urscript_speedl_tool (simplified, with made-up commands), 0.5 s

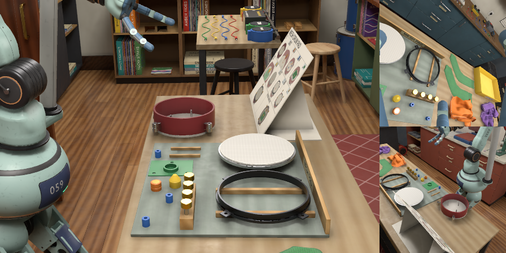R -71 261 1327, 89 39 -23, -14 -25 -96, 142, tips 0 -82 147, 71 41 147, -71 41 147. Base. Camera 1538, -1 38 93, 100 3 0

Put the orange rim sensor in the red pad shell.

speedl(in_tool([-0.028, 0.007, 0.010, -0.01, -0.24, -0.08]), a=5)
rq_move(36)
set_thumb([0.000, 0.028, -0.001])
set_index([-0.023, -0.012, -0.001])
set_middle([0.023, -0.012, -0.001])
set_base([0.000, 0.000, 0.000])
